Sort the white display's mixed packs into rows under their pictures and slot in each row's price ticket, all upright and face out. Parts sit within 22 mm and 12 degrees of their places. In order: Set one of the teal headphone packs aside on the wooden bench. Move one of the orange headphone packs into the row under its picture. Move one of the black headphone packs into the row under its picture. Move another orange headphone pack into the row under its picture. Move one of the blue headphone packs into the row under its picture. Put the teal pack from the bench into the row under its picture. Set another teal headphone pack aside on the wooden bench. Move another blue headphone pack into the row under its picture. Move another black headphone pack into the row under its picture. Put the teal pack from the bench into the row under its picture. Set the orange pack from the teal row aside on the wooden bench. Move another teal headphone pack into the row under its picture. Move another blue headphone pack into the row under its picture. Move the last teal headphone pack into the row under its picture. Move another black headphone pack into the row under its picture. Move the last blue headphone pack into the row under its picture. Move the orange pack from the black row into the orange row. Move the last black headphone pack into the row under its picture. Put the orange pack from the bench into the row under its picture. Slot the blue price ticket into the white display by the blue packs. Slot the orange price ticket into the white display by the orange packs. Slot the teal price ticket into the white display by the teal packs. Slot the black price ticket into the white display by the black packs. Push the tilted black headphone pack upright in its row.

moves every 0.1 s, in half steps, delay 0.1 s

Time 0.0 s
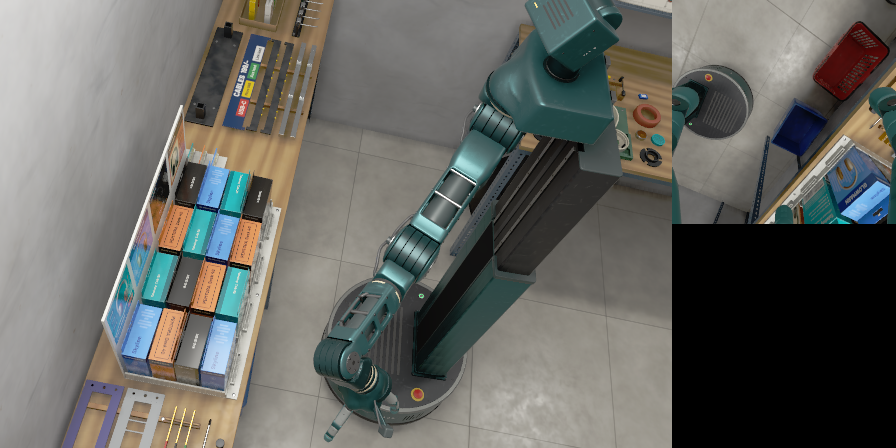C558 R558823338500600500401500511148t500416653i573542653m427542653e577768395

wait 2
R498500500498498502500
R494500499
R490502498495496503500
R484502497491492504500
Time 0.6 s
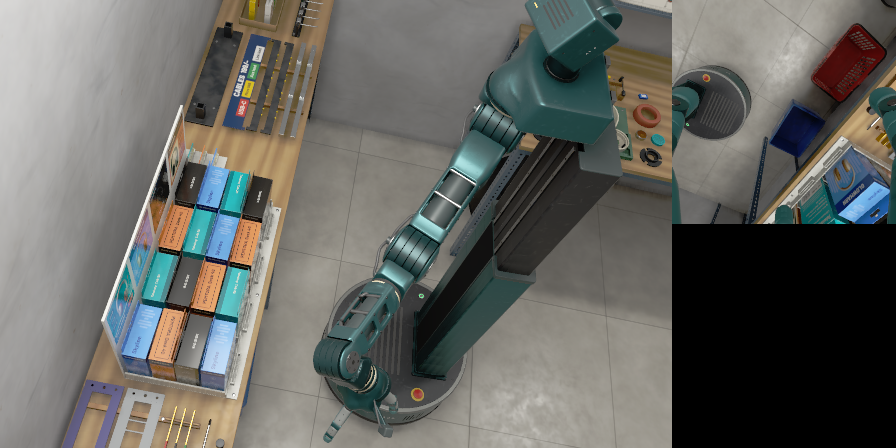C558 R557823338499600499400499510148t500416653i573542653m427542653e577768395

R480504496489490504500
R477506495489488506500
R475506493486486507500
R473504492484482509500
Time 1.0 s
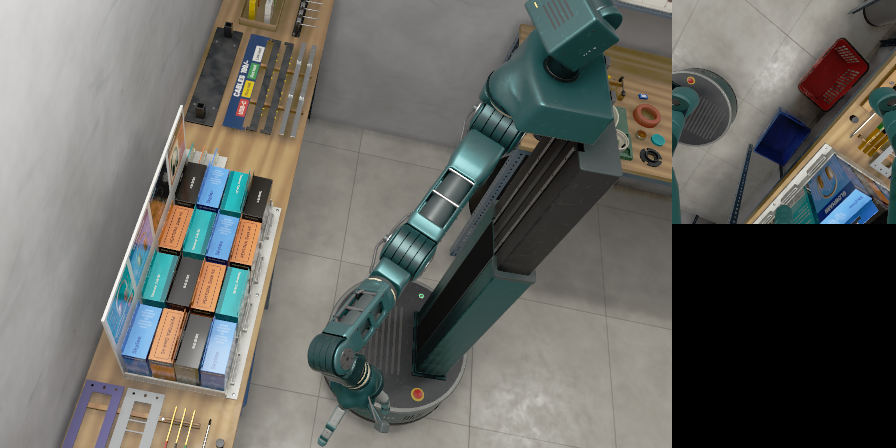C558 R553824337496599490400496502148t500416653i573542653m427542653e576769396

R469504493481480510500
R467504493481478512500
R463502492479476512500
R463500492479474514500
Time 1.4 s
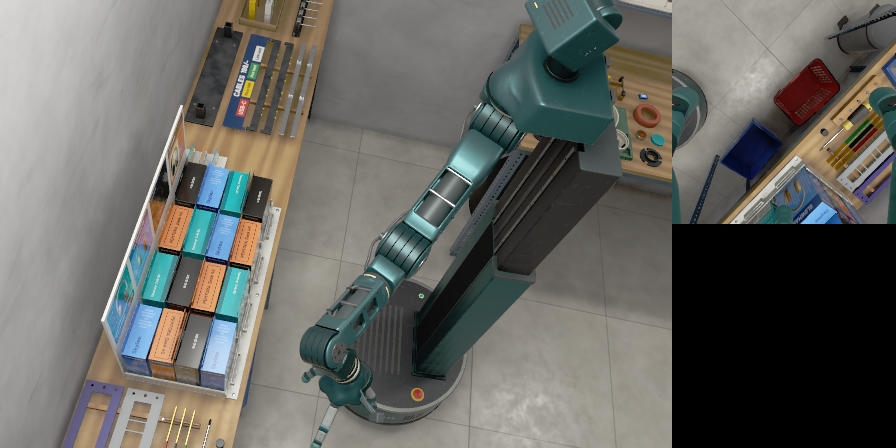C558 R546825334491597476402487488148t500416653i573542653m427542653e574771399

R462500496476472515500
R462500498476470517500
R462498498476466517500
R461498500477464520500
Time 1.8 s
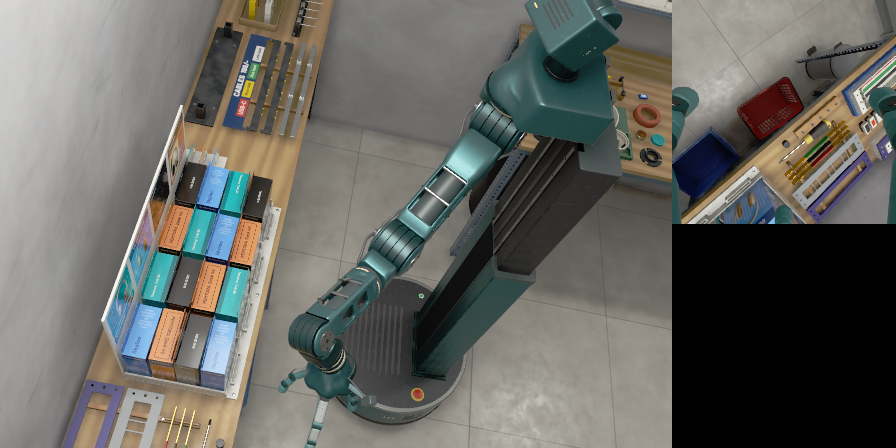C558 R539824333488591460407475473148t500416653i573542653m427542653e572775402

R463496502477462522500
R464496505477460522500
R467494511477458522500
R468492518477456524500
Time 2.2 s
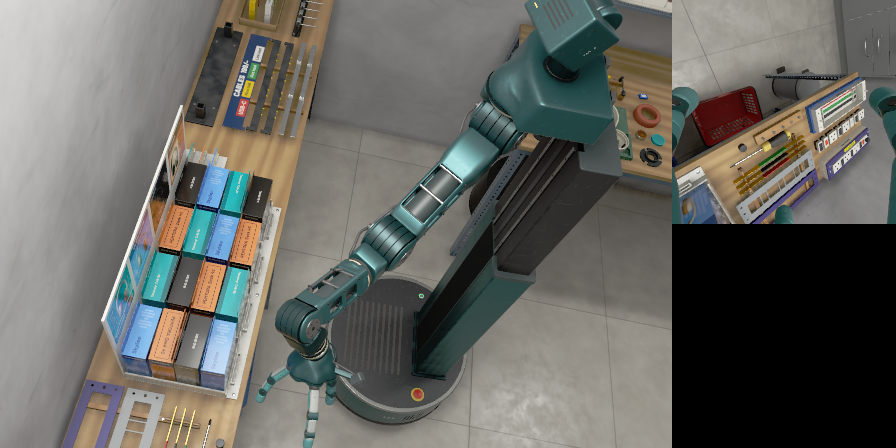C558 R530823333490579440425454453148t500416653i573542653m427542653e569778406

R468492526476456526500
R464492535474456525500
R461488547472456525500
R458484561471456529500
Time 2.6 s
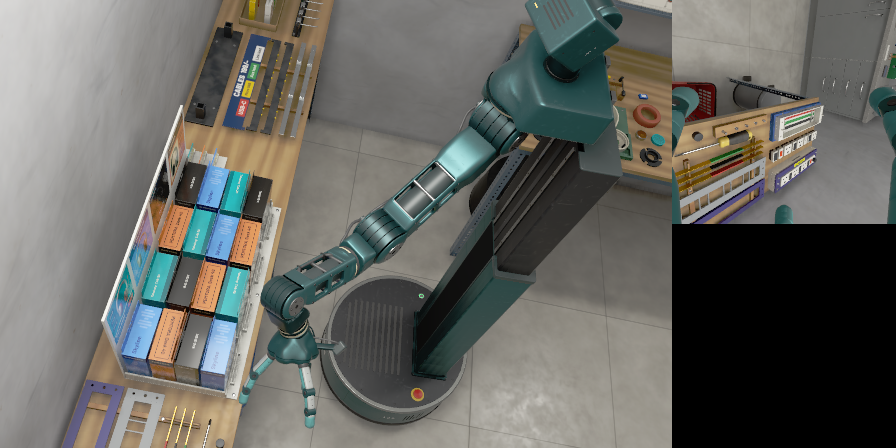C558 R523821339499565424452433443148t500416653i573542653m427542653e565783413

R457482575469456532500
R460480590468458534500
R468480604469458538500
R476484611470458543500
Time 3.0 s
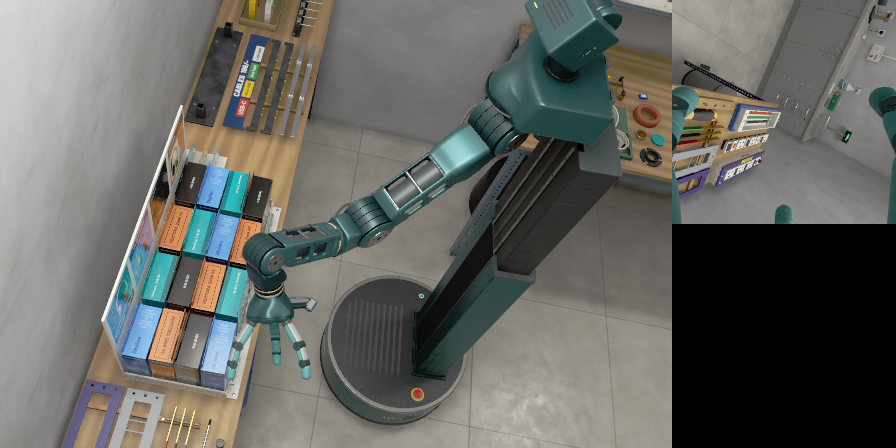C558 R516817352509550414483416449148t500416653i573542653m427542653e561792426

R483490619476458546500
R492494625479458549500
R501500629485458552500
R507506630490460555500
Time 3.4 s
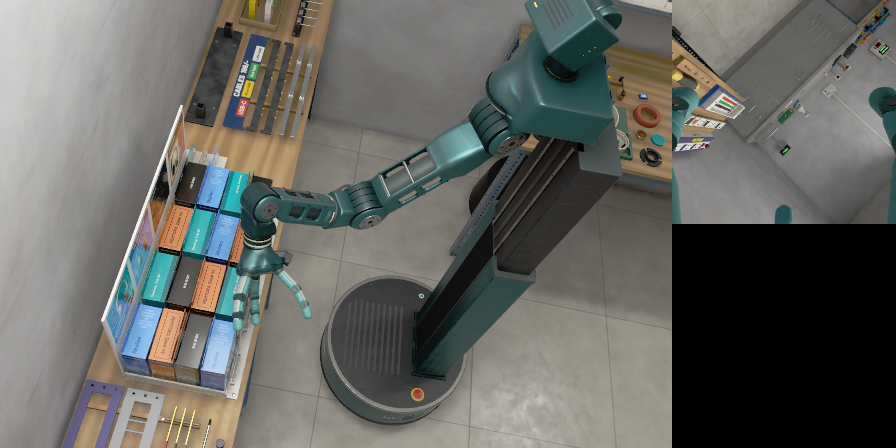C558 R512814381523539411531410469148t500416653i573542653m427542653e561801443

R513510632494460558500
R517516632500462559500
R522520629504464558500
R524524628510466557500
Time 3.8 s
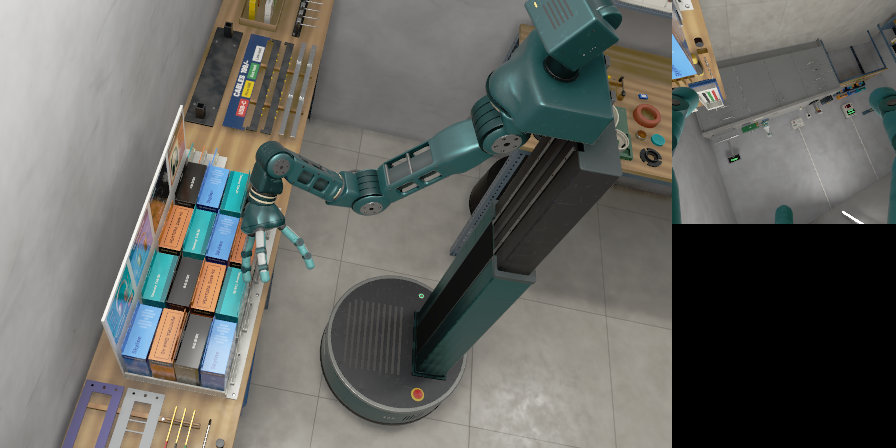C558 R514817405529546416568428484148t500416653i573542653m427542653e567810458

R523528632516470559500
R517532643525476556500
R508536672539492547500
R501538707549516531500
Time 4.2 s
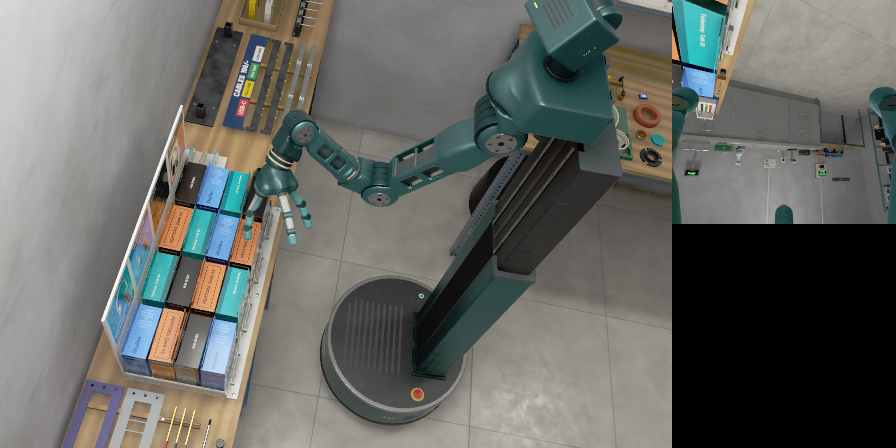C558 R519824439519570431595468494148t500416653i573542653m427542653e576817469

R501536727551542511500
R510530729548560496500
R525522720543568491500
R539516713540570494500
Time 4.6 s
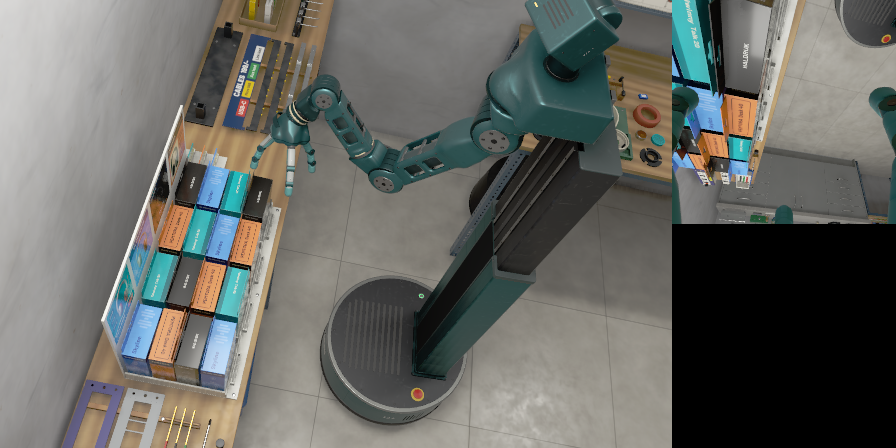C558 R519831486496590457588483456148t500416653i573542653m427542653e582819481

R547512704538566502500
R555506694540558506500
R562502681541550509500
R569496664541544509500
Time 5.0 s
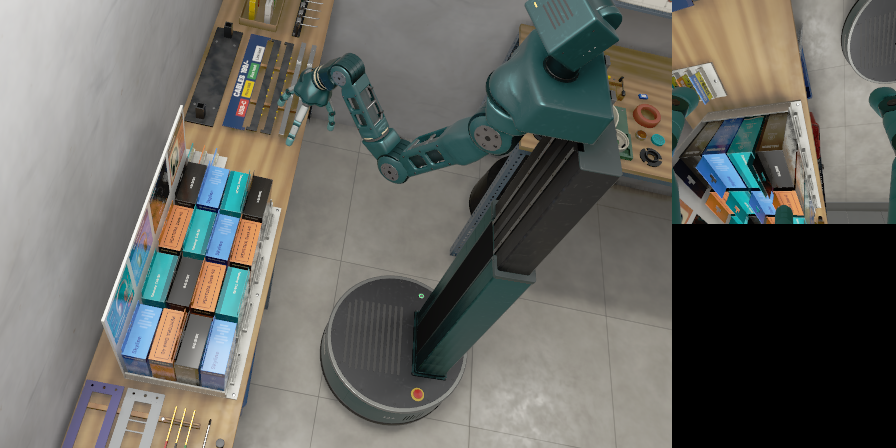C558 R528833524482597484563498423148t500416653i573542653m427542653e589820490

R579492650539540508500
R582488632538536506500
R586486616535532501500
R585482600533528499500
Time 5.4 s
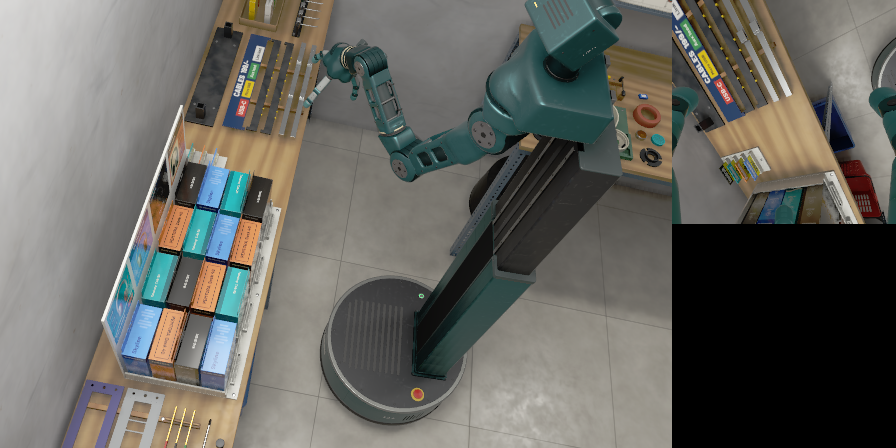C558 R546832560477595520536527411148t500416653i573542653m427542653e598822493

R582482585529526498500
R578484568525522497500
R568484555524518495500
R558486543519516496500
